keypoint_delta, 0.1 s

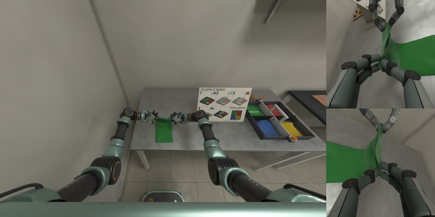R 71 683 496, -73 58 37, 1 -53 85, 0, tips 0 -9 147, 12 6 147, -12 6 148. L -52 669 498, 73 58 36, -1 54 -84, 0, tips 0 7 143, 12 -8 145, -12 -7 146. Base. Head 0 49. Camera 1610, 0 75 66, 100 0 0

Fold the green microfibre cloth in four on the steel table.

R499502487501494512501491510t500511495i500492497m500491496 L500503483500494512500492510t500489494i500508497m500511495 B500500500
